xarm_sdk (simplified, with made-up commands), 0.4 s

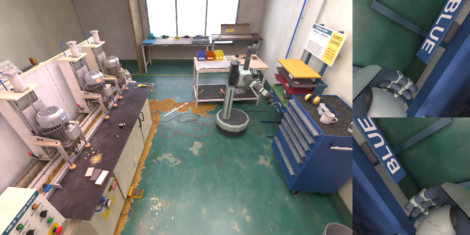R 571 -83 551, 98 17 8, 8 0 -100, 38, tips 12 14 104, 17 65 105, 3 65 105, -10 65 102. L 571 95 553, 98 -17 6, -7 -3 100, 38, tips 13 -15 104, 18 -65 105, 3 -65 105, -10 -65 102. Base. Camera -575 -2384 2047, -12 78 -61, 99 11 -4
right.set_servo_cartesian([571.3, -82.8, 550.7, -85.3, -0.9, -80.1])
right.set_gripper_position(402)
right.move_thumb(12.1, 14.3, 104.0)
right.move_index(17.5, 64.8, 105.3)
right.move_middle(3.0, 65.2, 105.0)
right.move_ring(-10.4, 65.0, 102.2)
left.set_servo_cartesian([570.7, 95.0, 553.0, 86.4, -2.5, 80.2])
left.set_gripper_position(399)
left.move_thumb(13.1, -14.6, 104.2)
left.move_index(17.9, -65.1, 105.2)
left.move_middle(3.4, -64.9, 105.0)
left.move_ring(-10.2, -65.2, 102.2)
base.move(0.0, 0.0, 0.0)

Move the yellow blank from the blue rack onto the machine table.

right.set_servo_cartesian([538.1, -83.3, 549.8, -85.2, -0.9, -80.1])
right.set_gripper_position(405)
right.move_thumb(12.3, 15.2, 103.5)
right.move_index(17.6, 65.2, 105.1)
right.move_middle(3.0, 65.1, 105.1)
right.move_ring(-10.5, 65.1, 102.2)
left.set_servo_cartesian([537.0, 94.7, 552.7, 85.9, -2.6, 80.2])
left.set_gripper_position(401)
left.move_thumb(13.2, -14.6, 104.2)
left.move_index(18.1, -65.3, 105.2)
left.move_middle(3.3, -64.8, 104.9)
left.move_ring(-10.3, -65.1, 102.2)
